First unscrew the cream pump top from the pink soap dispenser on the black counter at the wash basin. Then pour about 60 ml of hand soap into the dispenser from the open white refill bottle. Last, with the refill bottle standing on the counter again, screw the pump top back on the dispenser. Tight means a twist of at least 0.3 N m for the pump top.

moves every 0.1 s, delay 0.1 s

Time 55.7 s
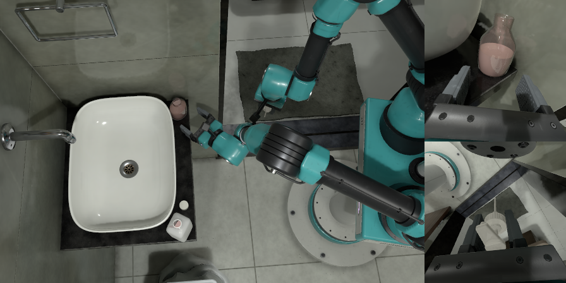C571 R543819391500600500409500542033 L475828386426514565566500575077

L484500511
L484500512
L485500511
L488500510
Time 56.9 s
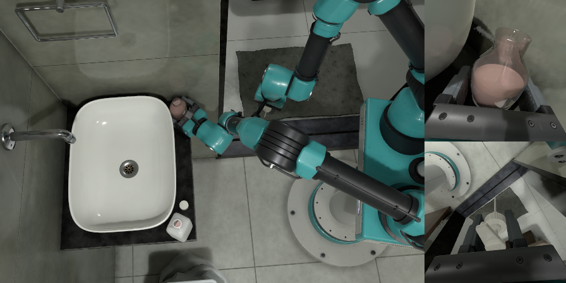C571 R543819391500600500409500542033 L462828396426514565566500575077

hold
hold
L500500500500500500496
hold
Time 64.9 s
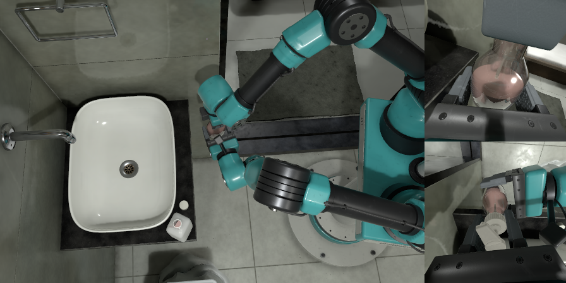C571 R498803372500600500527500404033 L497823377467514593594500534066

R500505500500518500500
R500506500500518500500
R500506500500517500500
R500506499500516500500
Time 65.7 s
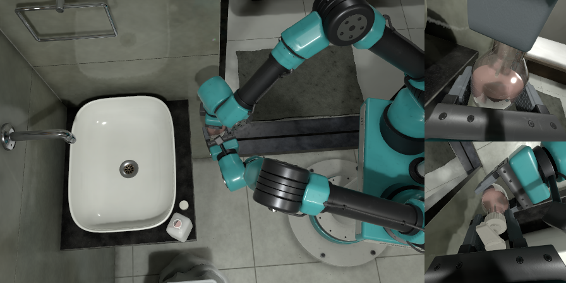C571 R498804372500600500486500401033 L497823377467514593594500533066

hold
R501506500499510500500
R501506500499518500500
R501506499500514500500
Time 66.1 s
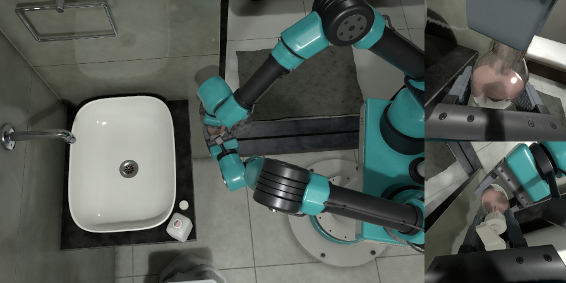C571 R498804373500600500476500403033 L497823377467514593594501533066

hold
hold
hold
R501505500499510501500
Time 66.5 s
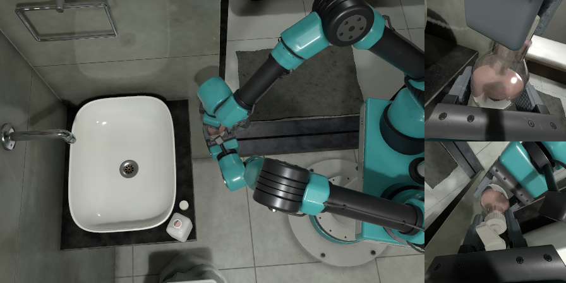C571 R498804372500600501468501405033 L497823377467514593594501533066

R501505500499518501500
R501505500499514500500
R501506499
hold
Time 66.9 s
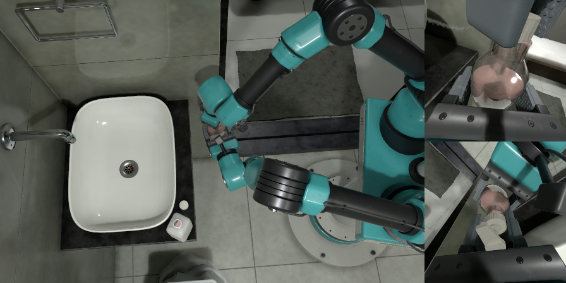C571 R498803372500600500453500412033 L497823377467514593594501533066

hold
R501506499500510500500
R501506499500518500500
R500506500500514500500
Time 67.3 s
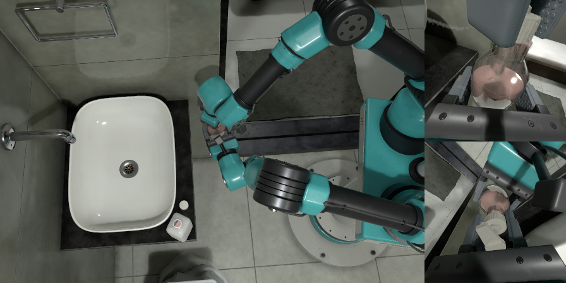C571 R498803372500600501445501417033 L497823377467514593594500533066

R500506500
hold
R501506499499501501500
hold
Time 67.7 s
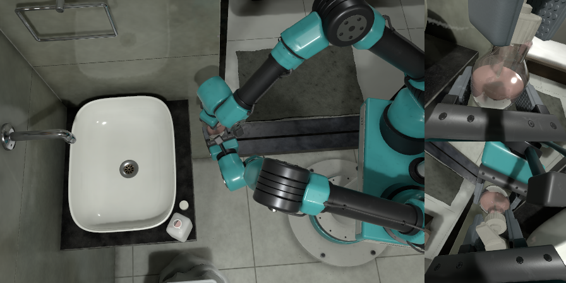C571 R498803372501600501438501421033 L496823377467514593594500533066

hold
R500506500
hold
hold
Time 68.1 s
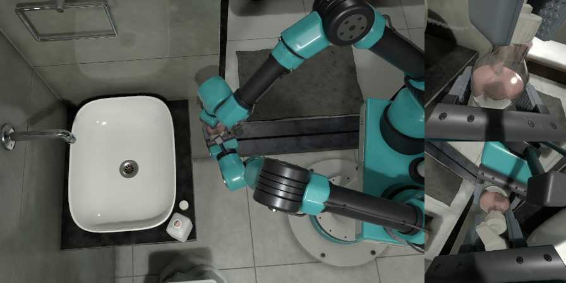C571 R498803372500600500438500422033 L496823377467514593594500534066

R501503500
R501500500500499500500
R502499499500493500500
R502498499500483500500
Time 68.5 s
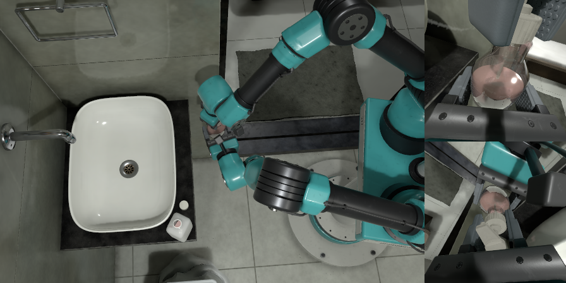C571 R498803372500600500440500420033 L496822377467514593594501533066

R502498500500468500500
R501498500500455500500
R500499500500449500500
R500500500500450500500
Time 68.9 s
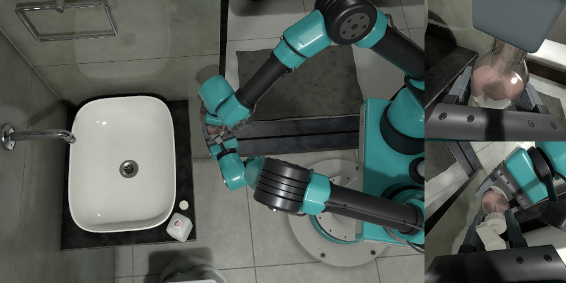C571 R499802372500600500488500401033 L496822377467514593594500534066

R500502500500471500500
R500504500500499500500
R500505500500514500500
R500505500500518500500
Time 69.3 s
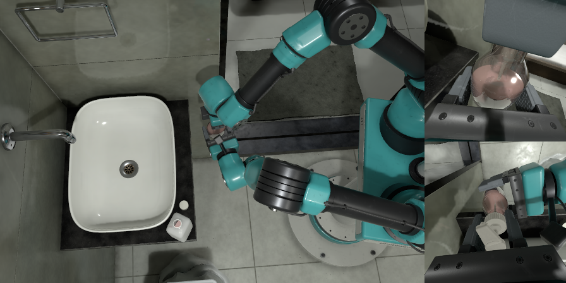C571 R499803372500600500517500401033 L497823377467514593594500534066

R500505500500518500500
R500505501500517500500
R500505501500516500500
R500505501501515499500
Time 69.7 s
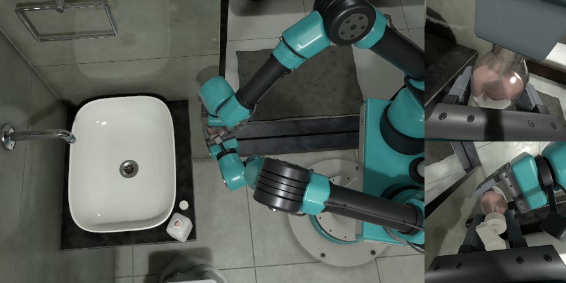C571 R499804372499600499492499400033 L496823377467515593594499533066

R500505501501511499500
hold
hold
R500501500
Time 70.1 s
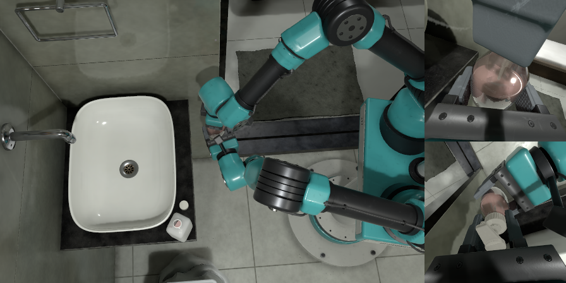C571 R499805372500600500480500402033 L496823377467514593594500534066

hold
R500501500500511500500
R500501500500532500500
R500501500500546500500
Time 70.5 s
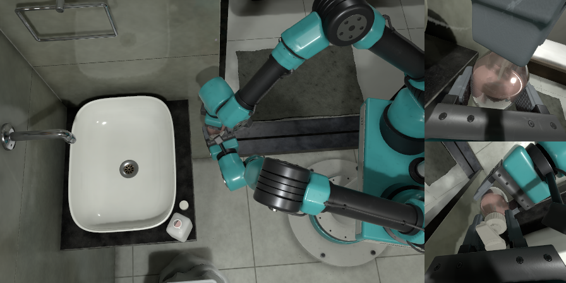C571 R499805372500600500468500405033 L496823377467514593594500534066

R500501500500551500500
R500501500500552500500
R500501500500552499500
R500501500500553499500
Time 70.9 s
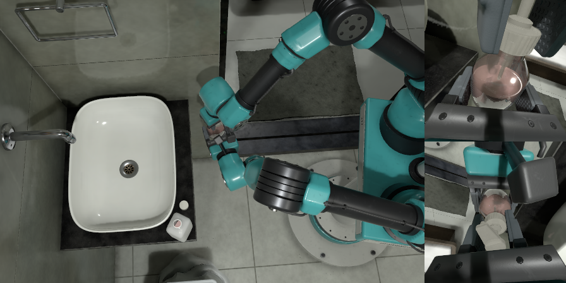C571 R499805372499600500412499453033 L497823377467514593594499533066

R500501501500552499500
R500501501500551499500
R500501500500551499500
R501501500500551498500
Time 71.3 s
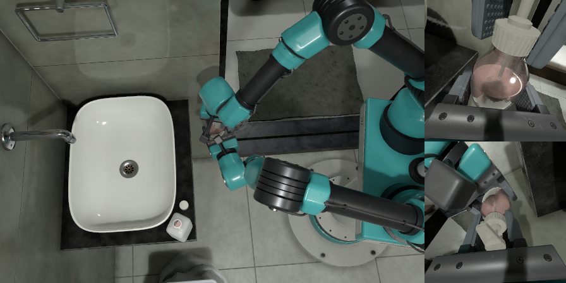C571 R499805372498600500404499529033 L497823377467514593594499533066

R501501500500551498500
R501501500500552498500
R500501500499552499500
R500501500499551499500
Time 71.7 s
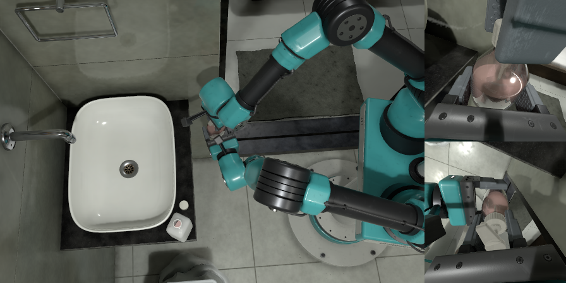C571 R499805372499600501452499588033 L497823377467514593594499534066

R500501500499551499500
R501501500499551499500
R501501500499552499500
R500501500499551499500
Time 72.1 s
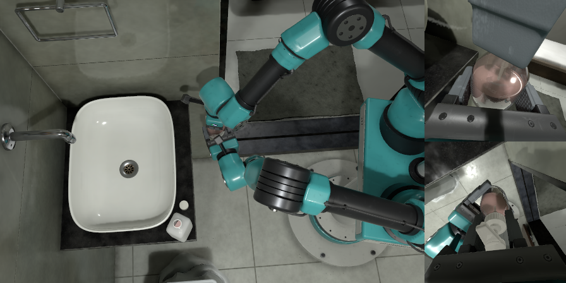C571 R499805372499600500527500596033 L497823377467514593594499534066

R500501499499551499500
R500501499499552499500
R500501499499551500500
R500501500499551500500
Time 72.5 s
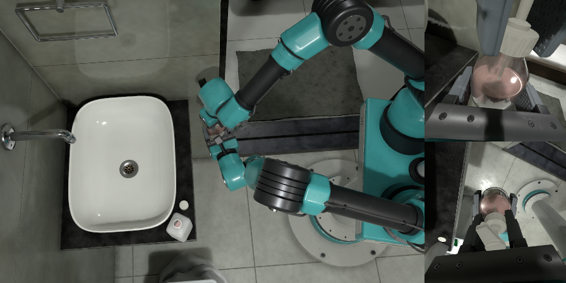C571 R499805372500600501587500550033 L496823376467514593594499534066

R500501500499551500500
R500501500499551500500
R500501499499551500500
R500501499499552500500
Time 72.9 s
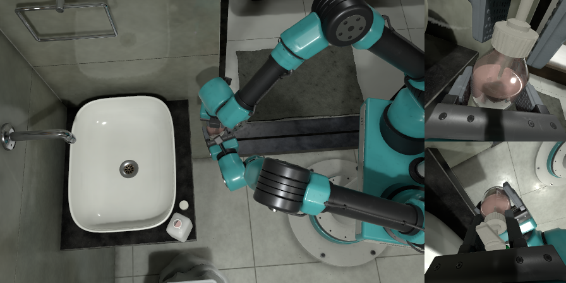C571 R499805372500600500597500475033 L496823377467514593594500534066

R500501499500545500500
R499501500500526500500
hold
hold
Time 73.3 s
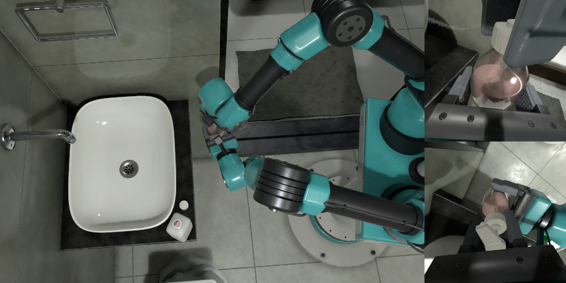C571 R499806372500600500572500431033 L496823377467514593594499534066

hold
R500500499500499500540
R500500499500499500540
R500501500500498500540
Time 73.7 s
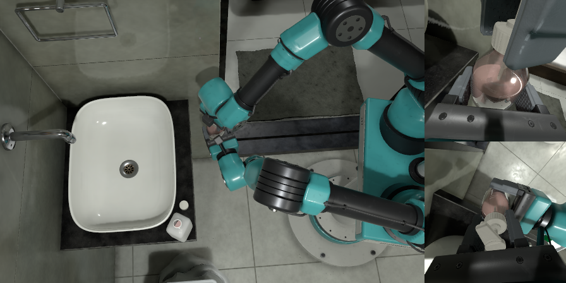C571 R499805372500600500572500431040 L496823377467514593594500533066

R500500501500497500538
R500500500500494500500
R500500500500477500500
R500500500500460500500
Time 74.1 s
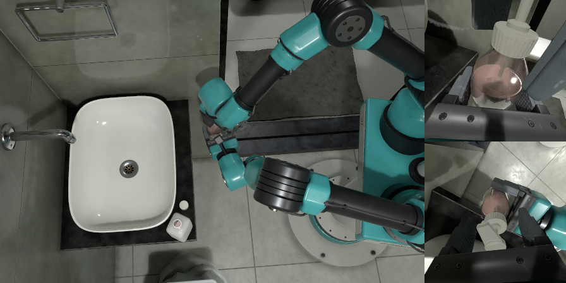C571 R499806372500600500578500438076 L497823377467514593594500534066

R500499500500452500500
R500499500500450500500
R500500500500450500500
R500500500500450500500
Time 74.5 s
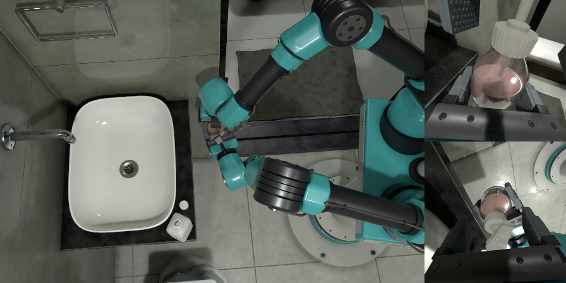C571 R499805372500600500600500505082 L497823377467514593594500534066

R500500500500450500500
R500500500500450499500
R500500500500450499500
R500500500500450500500
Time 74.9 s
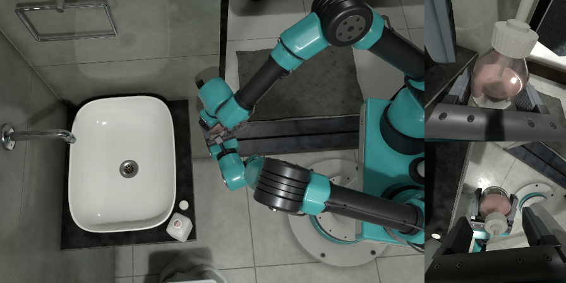C571 R499806372500600500570500572082 L497823377467514593594500534066

R500500500500450500500
R500500500500450500500
R500500500500450500500
R500500500500451500500
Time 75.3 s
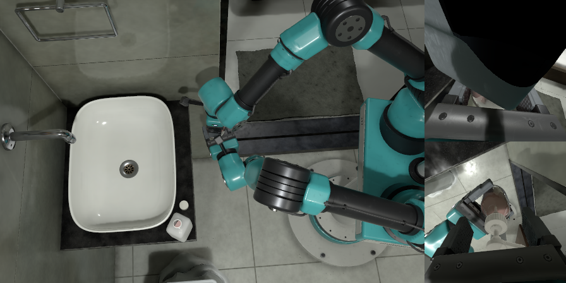C571 R499806372500600500501500600082 L497823377467514593594500534066

R500500500500451500500
R500500500500450500500
R500500500501450500500
R500500500501453500500
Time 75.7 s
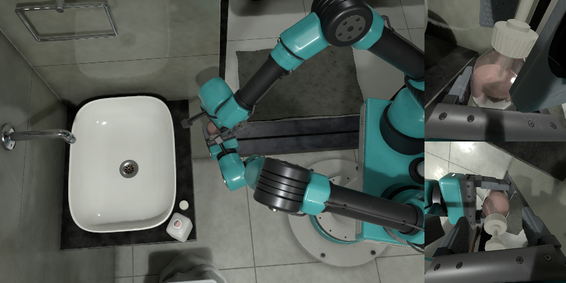C571 R499806372500600500433500574082 L497823377467514593594500534066

R500500500500471500500
R500500500500490500500
hold
R500500500
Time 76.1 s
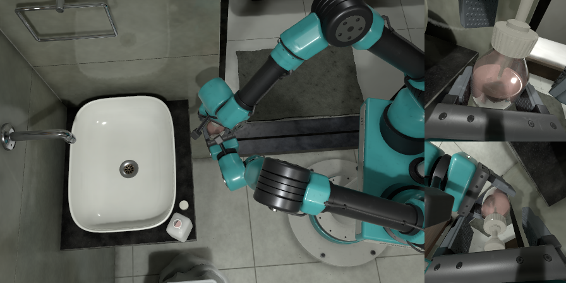C571 R499806372500600500411500546082 L497823377467514593594500534066

R500500500500500500460
R500500500500498500460
R500500500500497500460
R500500500500498500460
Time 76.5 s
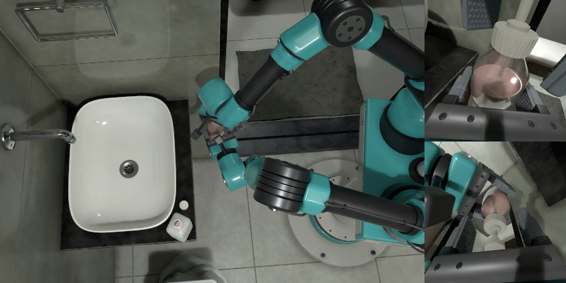C571 R499806372500600501410500544067 L497823377467514593594500534066

R500500500500499500466
hold
hold
hold
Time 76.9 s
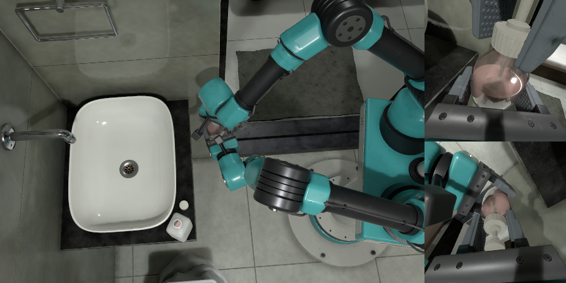C571 R499806372500600501410500543034 L496823377467514593594500534066

hold
hold
R500500500500521500500
R500500500499542500507
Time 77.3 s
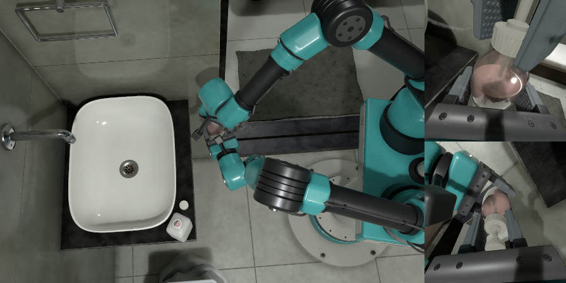C571 R499806372500600500411500546033 L496823377467514593594500534066

R500500500499550500500
R500500500500550500500
R500500500500550500500
R500500500500550500500
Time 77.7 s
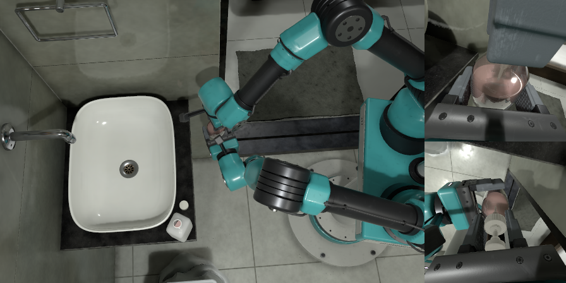C571 R499806372500600500457500590033 L497822377467514593594500534066

R500500500500550500500
R500500500500550500500
R500500500500550500500
R500500500500551500500
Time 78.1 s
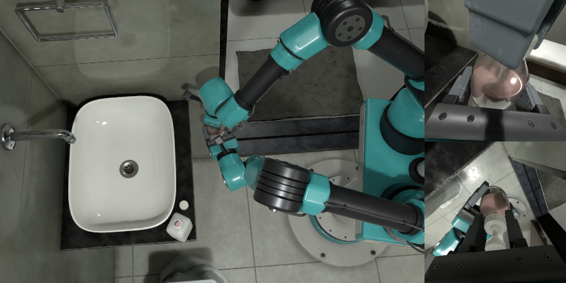C571 R499806372500600500540500592033 L497823377467513593594500534066

R500500500500550500500
R500500500500548500500
R500500500500539499500
R500500499500528499500
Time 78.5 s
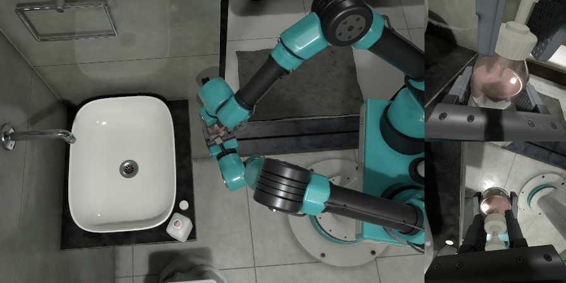C571 R499806372499600500591501542033 L496823377467513593594499534066

R500500499500520499500
R500500499500515499500
R500500500500508499500
hold
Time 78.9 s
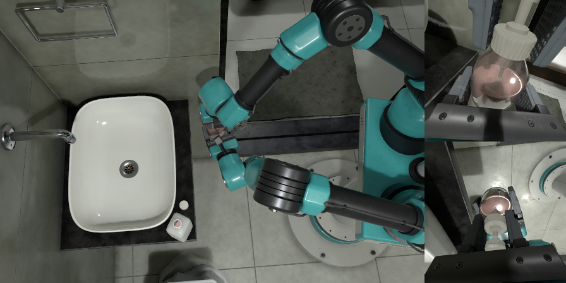C571 R499806372499600500599501516033 L496823376467514593594498533066

hold
R500500499500507499500
R500500499500513499500
R500500499500511500500
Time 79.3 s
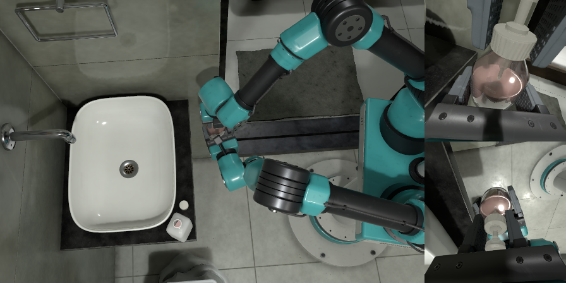C571 R499806372500600500599500510033 L497823377469514594595499532066

hold
hold
hold
hold
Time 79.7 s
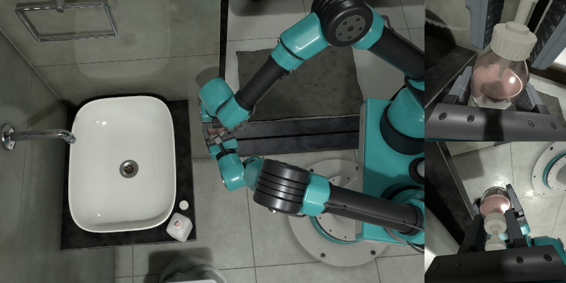C571 R499806372500600500600500505033 L497823377469514594595500532066

hold
hold
R499500500500502500532
hold
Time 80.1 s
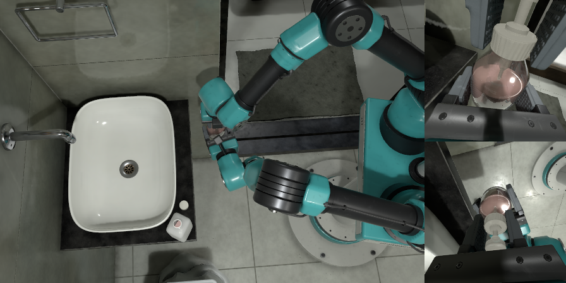C571 R499806372500600500600500505033 L497823377469514594595499532066

hold
hold
hold
hold
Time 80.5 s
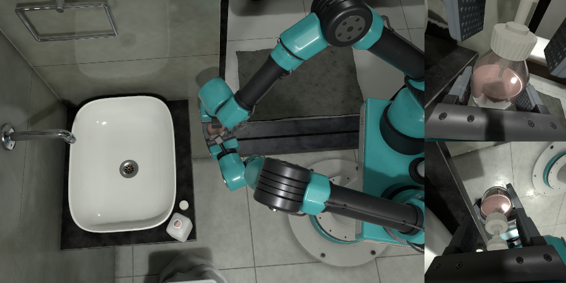C571 R499806372500600500600500503065 L497823377467514593594500534066

hold
hold
R501496500
R501490500
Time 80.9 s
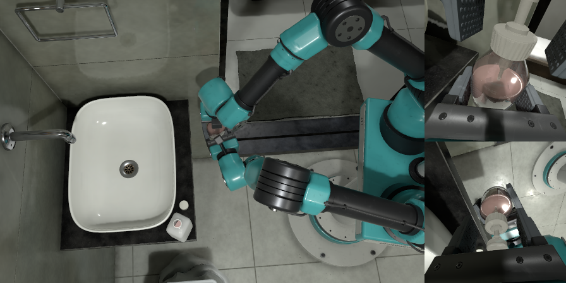C571 R499806372500600500600500503065 L497823377467514593594500534066

R500481500
R500474501
R503469503500499500500
R508467506500497500500 L499500500
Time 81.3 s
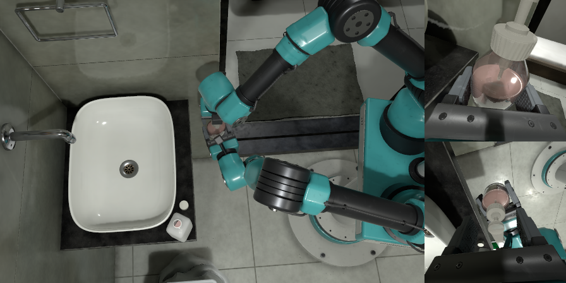C571 R499797373500600500600500503065 L496823377467514593594500534066

R515471511500494500500 L497500501500497500500
R522476517500491499500 L495500503500494500500
R529480523500489499500 L491501506500490500500
R534483527500487500500 L486501507500486500500
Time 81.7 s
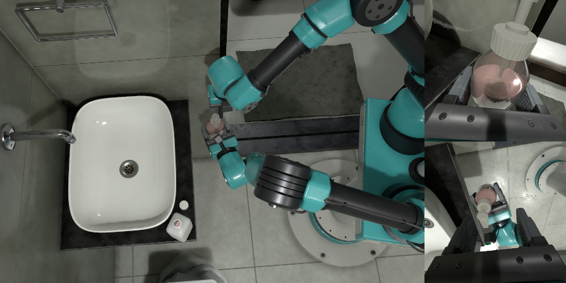C571 R506785378500600500599500514065 L495823378461514591592500539066

R535484529500486500500 L484501508500483500500
R533484530501486500500 L483501509500481500500
R531484533501485500500 L484502509500481500500
R529484534500485499500 L484501508499481500500
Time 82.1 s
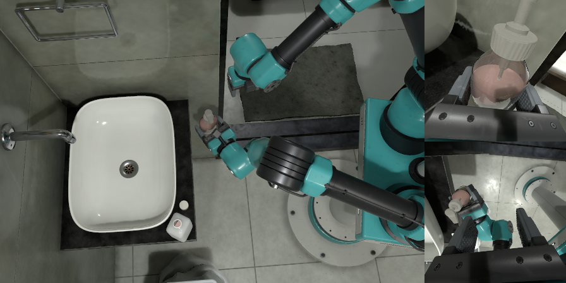C571 R520778389499600500595501531065 L489823381443514581582500558066

R526484535500485499500 L483501508499481500500
R525483536500485500500 L483502508500481500500
R522485532500487500500 L484502508500481500500
R518487527500489499500 L484501508500480500500
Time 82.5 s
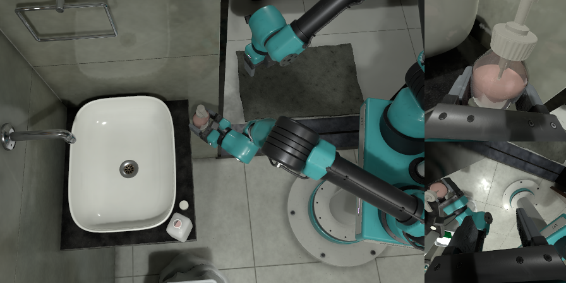C571 R533770406499600500584501555065 L481824385421514560560500580066

R513491519501491499500 L484501508500480500500
R507494512501495500500 L484501507500482500500
R503497506500498500500 L484501507500484500500
L483501507500487500500
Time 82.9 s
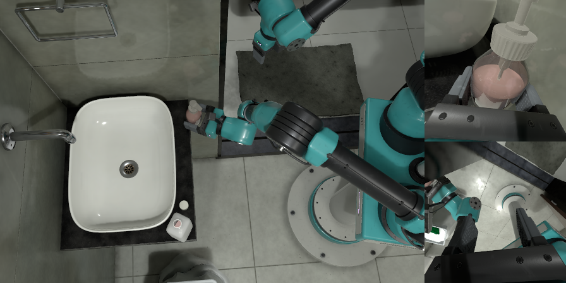C571 R538766413500600500577500563065 L474825388408514536536500593066

L480502505500491500500
L479502504500495500500
L481502504
L485503503
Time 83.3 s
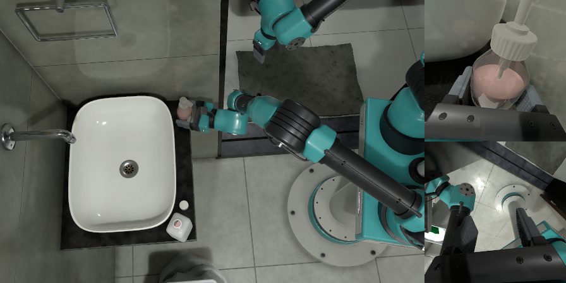C571 R538766414500600500577500564065 L466826390404514525525500597066

L490504501
L495504501
L498502501
L500502500
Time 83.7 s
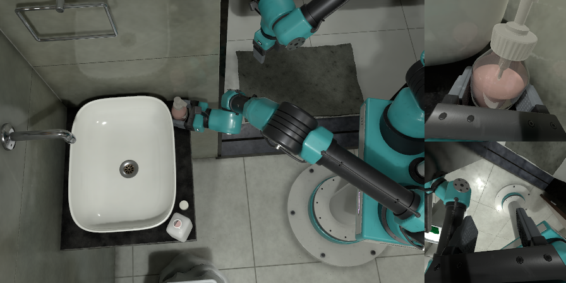C571 R538766414500600500577500564065 L462827391404514525525500597066

hold
hold
L500501500499500500510
hold
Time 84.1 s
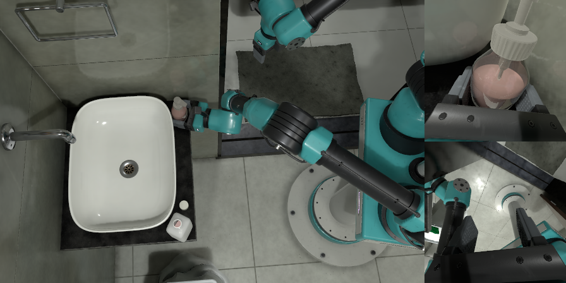C571 R538766414500600500577500564065 L462827391404514525525499597066

hold
hold
hold
hold
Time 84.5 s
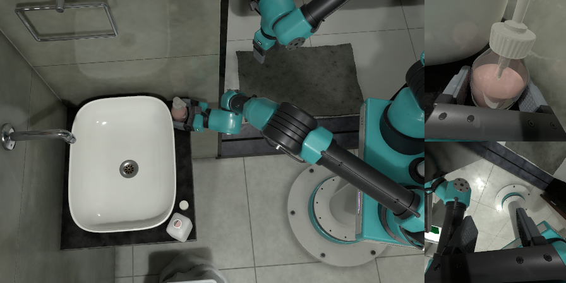C571 R538766414500600500577500564065 L462828391404514525525500597076

L503500499
L506500498
L511500498
L515499496
